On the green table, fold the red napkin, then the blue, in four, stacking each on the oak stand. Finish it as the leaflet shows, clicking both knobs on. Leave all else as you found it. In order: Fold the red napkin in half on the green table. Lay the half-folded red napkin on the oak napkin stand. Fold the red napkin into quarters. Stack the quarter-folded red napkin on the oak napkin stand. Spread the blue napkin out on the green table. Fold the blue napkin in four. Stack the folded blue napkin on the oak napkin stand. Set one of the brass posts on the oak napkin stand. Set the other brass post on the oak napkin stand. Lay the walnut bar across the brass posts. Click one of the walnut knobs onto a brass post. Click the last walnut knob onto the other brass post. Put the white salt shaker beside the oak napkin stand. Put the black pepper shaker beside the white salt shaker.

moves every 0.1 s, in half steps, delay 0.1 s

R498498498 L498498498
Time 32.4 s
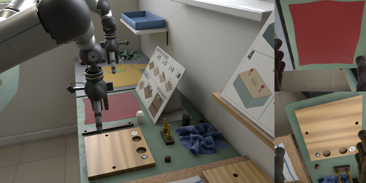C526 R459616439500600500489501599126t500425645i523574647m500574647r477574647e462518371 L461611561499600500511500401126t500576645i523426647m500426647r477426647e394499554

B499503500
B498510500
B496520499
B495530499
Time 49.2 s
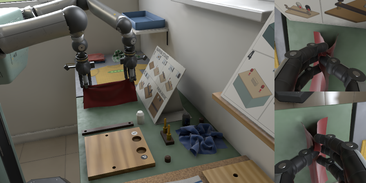C526 R423632556496598519477481595000t500488643i523499644m500506646r477498645e439536476 L482632572496598518523518404000t500508642i523504644m500491646r477500644e427530592

R489450538517500506500 L487448540519500506500
R491464525515498504500 L491462527514500502500
R496480513 L494480513508500501500
hold
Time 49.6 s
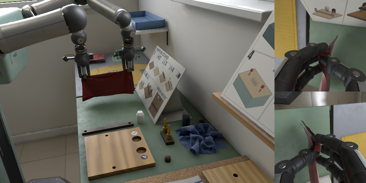C526 R421623564493595530477469592000t500488643i523499644m500506646r477498645e439534473 L480623580493595529523530407000t500508642i523504644m500491646r477500645e426523590

hold
hold
L498498498
hold
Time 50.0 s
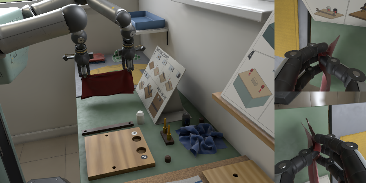C526 R421622565493595530477469592000t500489643i523499644m500506646r477498645e439534473 L480623580493595530523530408000t500508642i523504644m500491646r477501645e426522590

R497500496
hold
hold
hold
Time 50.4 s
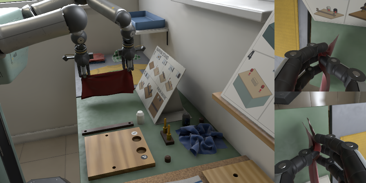C526 R421623564492595530477469592000t500488643i523499644m500506646r477498645e439534473 L480622580493595530523531408000t500508642i523504644m500491646r477501645e426522590

R500516486 L500516486
R503536473498502498500 L505536473498500500500
R507548463 L507548463
R510548456498500500500e510520472 L508546457498500498500
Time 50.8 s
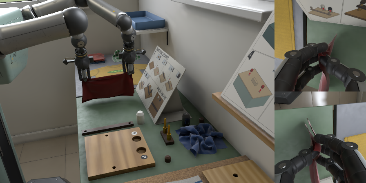C526 R421628561493595529478470593000t500488643i523499644m500506646r477498645e440537472 L480628577493595529523530407000t500508642i523504644m500491646r477501645e427525588

R510548452496500501500 L508546453
R510544452496500499500 L510544450496500499500
R510544450496500499500 L510544450494500499500
R509542448496500499500 L510542450496500497500
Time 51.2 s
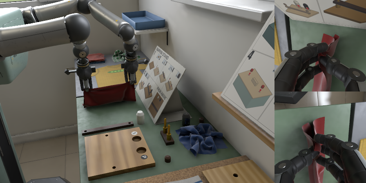C526 R424638551493596527478473594000t500489643i523499644m500506646r477498645e442541466 L483638567493596527523528407000t500508642i523504644m500491646r477501645e431533581

R511544448 L509544448496500497500
R511544448496500499500 L509544448496500499500
R511544448 L509542448496500499500
R511542448496500499500e504516469 L509542448
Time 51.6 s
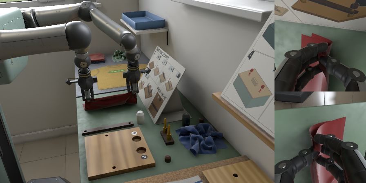C526 R427648540494597524477475594000t500489643i523499644m500506646r477498645e444546458 L486648556494597523523524406000t500508642i523504644m500491646r477501645e433541573

R511542448496500499500e504514469 L509542448496500499500
R510540452 L510540450
R509536459498500498500 L509536459498500498500
R505530465496500499500 L505530465498500498500
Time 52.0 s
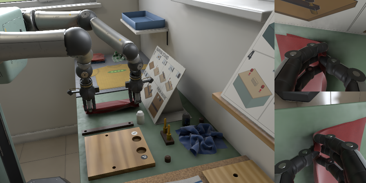C526 R429658529495597522477478595000t500489643i523499644m500506646r477497644e445550451 L488658545494598521523522405000t500508642i523504644m500491646r477501645e434550562

R503516479 L502514482
hold
L496498501
Lt500495498
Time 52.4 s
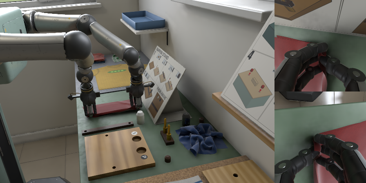C526 R430661525495598520477479595000t500489643i523499644m500506646r477497644e445552448 L489661541495598521524521405000t500508642i523504644m500491646r477501645e434554556

hold
hold
L496498503i500501500m500506498
R498498502 L497498504
hold
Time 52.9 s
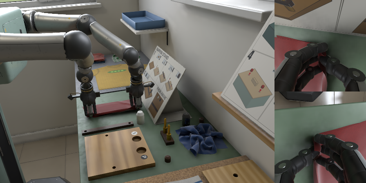C526 R430661525495598520477479595000t500489643i523499644m500506646r477497644e445552449 L489661541495598520523521405000t500508643i523504644m500491646r477501645e434554556

Lt500494498
Lr500502499
hold
Rt500503499i500503501m500498499r500502501 Lt500498499i500497501m500503499r500498500
R498498500t500491501i500516503m500510501r500517503 Lt500510501i500482503m500491500r500484502
R498496500t500479502i500530503m500520501r500530503 L496496501t500525502i500469503m500480500r500470502
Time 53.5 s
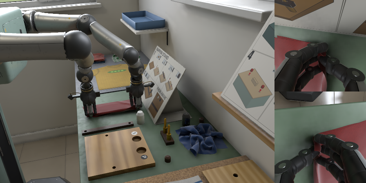C526 R430661526495598520477479595001t500488643i523501645m500507646r477499645e445552449 L489661541495598520523521405000t500508643i523503645m500491647r477500645e434554557

Rt500475502i500533501m500524501r500532501 Lt500529502i500466501m500480500r500467501
Rm500521500 Lm500481500
R500498500m500514499r500514499 Li500485500m500488500
R500492500 L496492501i500493500
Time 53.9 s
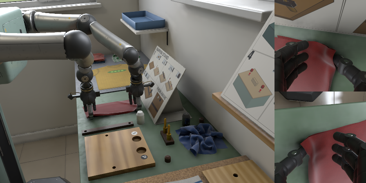C526 R430660526495598520477479595047t500466645i523533647m500531647r477531647e445552449 L489660541495598520524521405047t500534645i523469647m500469647r477467647e434554557

R498482500t500497500m500503500 L496482501
R496470501 L498468500
R498456500 L498456502
R498450500e499462494 L496450503
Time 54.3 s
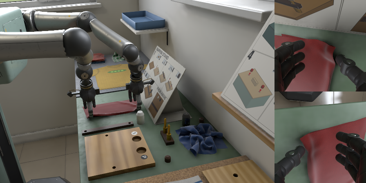C526 R430656526495598520477479595055t500463645i523536647m500536647r477536647e445550448 L489656541495598520523521405055t500538645i523464647m500464647r477464646e434551558

R498452498 L496450501
R498464500 L496462501
R498482500
L496496501
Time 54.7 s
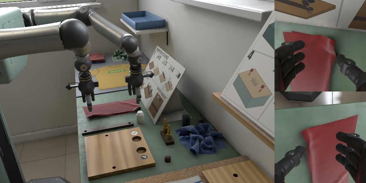C526 R430647526495598520477479595056t500463645i523536647m500536647r477536647e444543447 L489647542495598520524521405056t500538645i523464647m500464647r477464646e434545560

hold
hold
R504502499497482496500 L487500510496482497500
R512504498493464493500 L477504521491464495500
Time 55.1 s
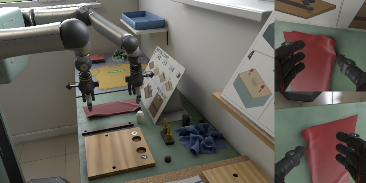C526 R430647526495598520476479595056t500463645i523536647m500536647r477536647e444542447 L489647541495598520525521405056t500538645i523464647m500464647r477464646e434544560

R520508501489446491500 L466508535489446491500
R527510503485432490500 L457512540487432490500
R534512502484424486500e489468566 L449512543482424488500
R539512505484418486500 L441512542482418488500e465518632
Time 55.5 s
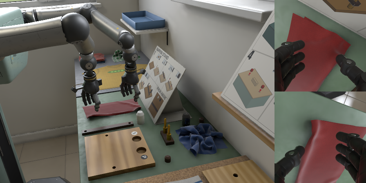C526 R436649525495600509436490576056t500463645i523536647m500536647r477536647e444539455 L481650548496600509564509424056t500538645i523464647m500464647r477464646e433545579

R545512508489416489500 L432510535489416489500
R554512511495414493500 L427510526495412495500
R561514516499414496500 L421514516498414500500
R565514518500416498500e494518533 L423514512498416500500
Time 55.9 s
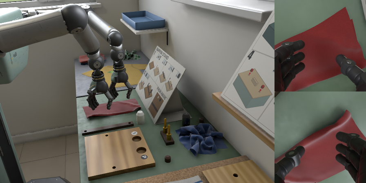C526 R447653527500600500403500523056t500463645i523536647m500536647r477536647e441534468 L466652556500600500598500478056t500538645i523464647m500464647r477464646e425549605

R555512517500426500500e502534514 L435514511500426500500
R540512515502438500500e505542505 L447514509500438502500
R528520510502464500500e503542508 L462520503500464502500
R519526504500488498500e501538510 L474524499
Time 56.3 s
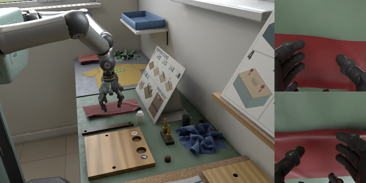C526 R458656531499600500404499473056t500463645i523536647m500536647r477536647e440539472 L454656558500600500596500528056t500538645i523464647m500464647r477464646e419555614

R508516501e501524506 L488516500
Re500510502
L498500498500500500500
hold
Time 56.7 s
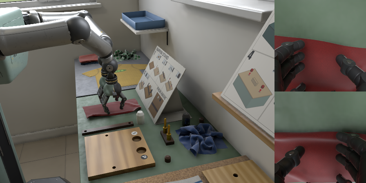C526 R460659532500600500404500471056t500463645i523536647m500536647r477536647e441544473 L452659558500600500596500530056t500538645i523464647m500464647r477464646e418557615

R498500498 L498498498
hold
R498498498
L500496498
hold
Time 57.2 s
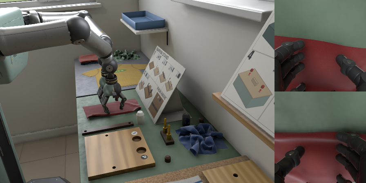C526 R460659532500600500404500471056t500463645i523536647m500536647r477536647e441544473 L451659558500600500596500530056t500538645i523464647m500464647r477464646e418557615

hold
hold
R498506498 L497506496
R498520498 L497520496
R498524498500500502500 L498524498
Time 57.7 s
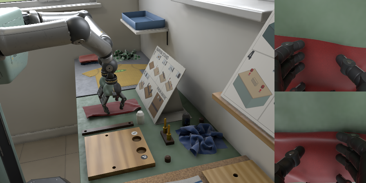C526 R460659532500600500404500471056t500463645i523536647m500536647r477536647e441545473 L452659558500600500596500530056t500538645i523464647m500464647r477464646e418557615

R500514498 L500516498500500500500
R500508498 L500508498
hold
hold
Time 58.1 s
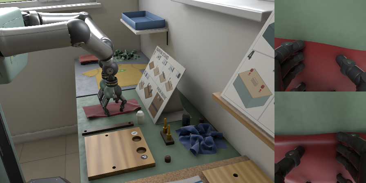C526 R460662532499600500404499471056t500463645i523536646m500536647r477536647e440547474 L451662558499600500596501530056t500538645i523464647m500464646r477464646e418559614

hold
Rt500503500i500497500m500496500r500497500 Lt500497500i500504500m500503500r500503500
Rt500505500i500495500m500495500r500495500 Lt500495500i500505500m500505500r500505500
hold
Ri500495500m500495500r500495500 Lt500495500i500505500m500505500r500505500
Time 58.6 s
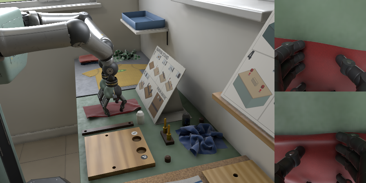C526 R460662532499600500404499471053t500464645i523535646m500535646r477534646e440547474 L452663558499600500596501530054t500537645i523466647m500465646r477466646e418559614

Rt500505500i500495500m500495500r500495500 Lt500495500i500505500m500505500r500505500
Rm500495500r500495500 Lt500495500i500505500r500505500
Rt500505500i500495500m500495500r500495500 Lt500495500i500505500m500504500r500505500
R497506496m500495500r500495500 L498506500t500495500i500505500m500504500r500505500
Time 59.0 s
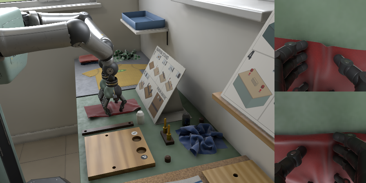C526 R461662532499600500404499471046t500467645i523530646m500530646r477529647e440547474 L452662558500600500596500530045t500533645i523470646m500470646r477471646e418559614

Rt500504500i500496500m500495500r500495500 Lt500495500i500505500m500504500r500505500
Rt500504500i500496500m500495500r500495500 Lt500495500i500505500m500504500r500504500
R496506497t500504500i500496500m500496500r500495500 L496506499t500495500i500504500m500504500r500504500
Rt500504500i500496500m500496500r500495500 Lt500495500i500504500r500504500
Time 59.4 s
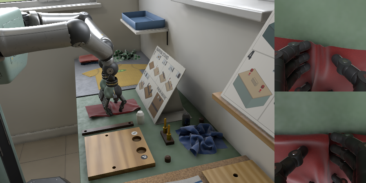C526 R461662532500600500404500471038t500469645i523526646m500525646r477524646e440547474 L452662558500600500596500530038t500529645i523475646m500474646r477476646e418559614

Rt500504500i500496500m500496500r500495500 Lt500495500i500504500m500504501r500504500
Rt500504500i500496500m500496500r500495500 Lt500495500i500504500r500504500
Rt500504500i500496500m500496500r500495500 Lt500495500i500504500m500504500r500504500
Rt500504500i500496500m500496500r500495500 Lt500495500i500504500m500504500r500504500
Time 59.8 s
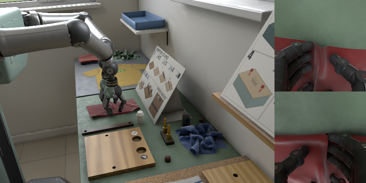C526 R461662532500600500404500471031t500472645i523521646m500520646r477519646e440547474 L452662558500600500596500530029t500525645i523480646m500478646r477480646e418559614

Rt500504500i500496500m500496500r500495500 Li500504500m500504500r500504500
Rt500504500i500496500m500496500r500495500 Lt500496500i500504500m500504500r500504500
R496508497t500504500i500496500m500496500r500495500 Lt500496500i500504500r500504500
Rt500504500i500496500m500496500r500495500 Lt500496500i500504500m500504500r500504500
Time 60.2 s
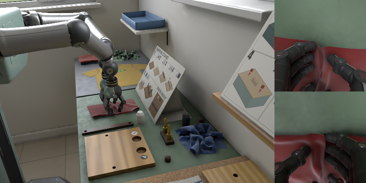C526 R461662532500600500404500471024t500475645i523517646m500516646r477513646e440547474 L452662558500600500596500530021t500521645i523484646m500482646r477484646e418559614

Rt500499500i500496500m500496500r500495500 Lt500496500i500504500r500504500
R497506496i500496500m500496500r500495500 Lt500496500i500504500m500503500r500504500
Ri500496500m500496500r500495500 L496508501t500496500i500504500m500503500r500504500
Ri500496500m500496500r500495500 Lt500496500i500504500m500503500r500504500
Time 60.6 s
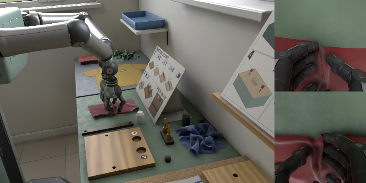C526 R460662532499600500404500471019t500475644i523513646m500512646r477509647e440547474 L452662558500600500596500530015t500518645i523489646m500486646r477488646e418559614

Ri500496500m500496500r500495500 Lt500501500i500504500m500503501r500505500
R499508496i500496501m500496501r500495500 L496506499t500501500i500504500m500503501
Rt500499501i500496501m500496501r500495500 Li500504500m500504500r500505500
Ri500496500m500496500 Li500505500m500504500r500505500
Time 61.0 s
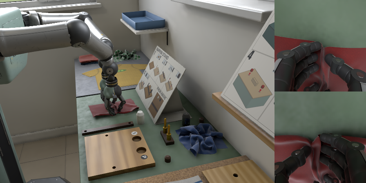C526 R460662532499600500404499471015t500475644i523508646m500508646r477504647e440547474 L452662558500600500596500530011t500518645i523493646m500489646r477492647e418559614

R499508496i500495500m500495500 L498508500i500505500m500504500r500505500
Ri500495500m500495500 Li500505500m500504500r500505500
Ri500498500m500499500 Lt500501500m500504500
Rt500505499i500499499m500499499r500497499 Lm500504501
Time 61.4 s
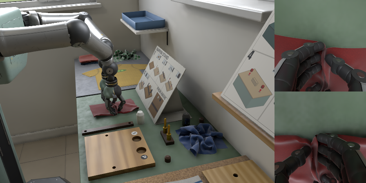C526 R460662532499600500404499471010t500474645i523503647m500502647r477501647e440547474 L452662558500600500596500530006t500518645i523498647m500494646r477497647e418559614

Rt500509498i500498498m500497498r500495498 Lm500504501
R499506496t500512497i500496498m500495498r500494497 Lm500504500
R497506496 L498506500t500497499i500501499m500500499r500502499
Ri500497499 Lt500493498i500504498m500501499r500504498
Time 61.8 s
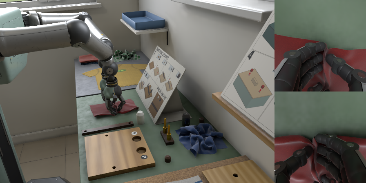C526 R460663532500600500404500471003t500480644i523501645m500500645r477497645e440547474 L452662558500600500596500530003t500519644i523500646m500498646r477499647e418559614

Rr500498499 Lt500489496i500505497m500503498r500505497
Rt500506498m500496498 Li500504498
Lt500492497r500503499
Rm500496499
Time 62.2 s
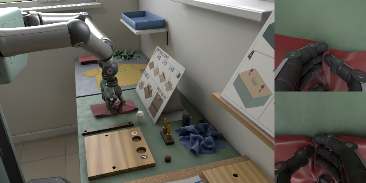C526 R460663532499600500404500471001t500481643i523499644m500500645r477496645e440547474 L452663558500600500596500530000t500516643i523504644m500498645r477502645e418559614

hold
R497494496 L496492501
R497476496502500500500 L496476501498500500500
R499454496i500499500 L498454498
R497434496504500501500t500506499i500498500m500495498 L498434498498500498500r500502499
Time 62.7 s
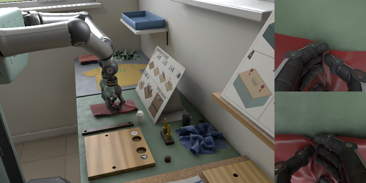C526 R460661532499600501404499471000t500482643i523498644m500500646r477496645e441546473 L452661558500600499596501529000t500515643i523505644m500497646r477503645e418558615

R497420496504500501500 L498420498496500499500e492444515
R497408496504500501500 L498408498496500499500e490424515
R499404494506500503500t500506498m500494497 L498402498496500499500e487416510
R501402492506500503500i500498499 L499400494494500499500e484412504
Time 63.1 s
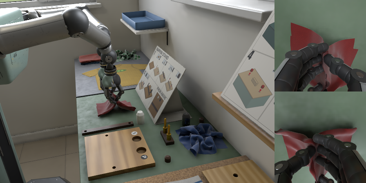C526 R460644532499600504404500471000t500483643i523497645m500501647r477496645e441535467 L452644558501600496596500530000t500515643i523505644m500497646r477503645e415546619

R507412473504500501500 L507412475494500499500e491430495
R516422452 L514424454494500499500e507452477
R523450428i500499500 L523450430494502499500e525478460
R529476412500502500500 L529474413494502499500e539492442
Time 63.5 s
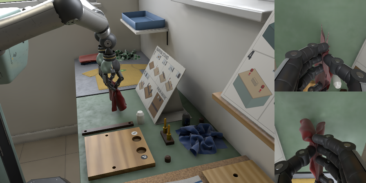C526 R462625527498600507404500471000t500483643i523496644m500501646r477496645e440523457 L453625553503600491596500530000t500515643i523505644m500497646r477503645e414531618

R532492405498502500500 L532492405494502499500e544500434
R534498405496502501500t500506498 L532496405494502499500
R532500405 L530498407494502499500
R530498407498502498500 L530500407494502497500
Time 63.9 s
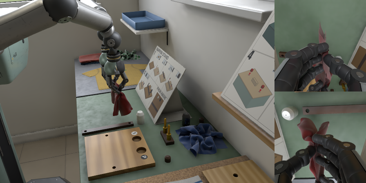C526 R469622507498600506404500472000t500483643i523496644m500501646r477497645e439520441 L461622534503599487596501528000t500515643i523505644m500497646r477503645e422530604

R530498407498502498500e489492449 L530500409494500497500
R530498405496502499500 L530500407494500497500
R532498405496502499500 L530498407494502497500
R532500407 L530500409494502497500
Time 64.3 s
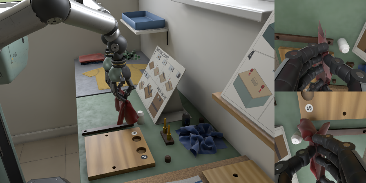C526 R476622487499600505404500473000t500483643i523496644m500501646r477497645e436518428 L468622513504598482596501527000t500515643i523505644m500497646r477503645e429532588

R532498407498502498500e492520451 L532500407494500497500
R530498407496502499500e492522455 L532500409494500497500
R530500407496502499500e492524457 L530498409494502497500
R529498412496502499500e493522465 L529498413494502497500
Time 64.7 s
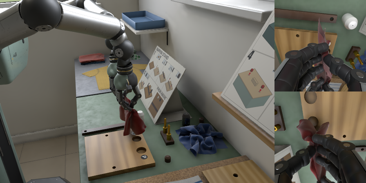C526 R483622466499600503403500474000t500483643i523496644m500501646r477497645e433520417 L475622493505597478596501526000t500515643i523505644m500497646r477503645e433534570

R526498418 L528500422
R521498433498502498500 L522500437496500499500
R517498447 L518498449496502499500
R513498462 L513498464
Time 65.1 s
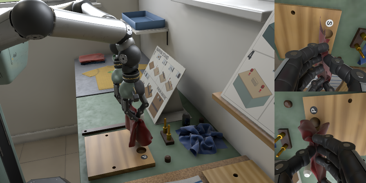C526 R489622448499600501403500475000t500483643i523496644m500501646r477497645e431523409 L481622475505597475597501525000t500515643i523505644m500497646r477503645e432537551

R507496479 L508498481497500496500
hold
R498498502498500500500 L499498504
hold
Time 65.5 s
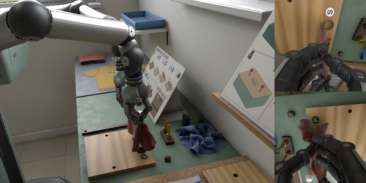C526 R491622442500600501403500475000t500483643i523496644m500501646r477497645e430524407 L483622469507596473597500524000t500515643i523505644m500497646r477503645e431538545

hold
hold
hold
L495500507
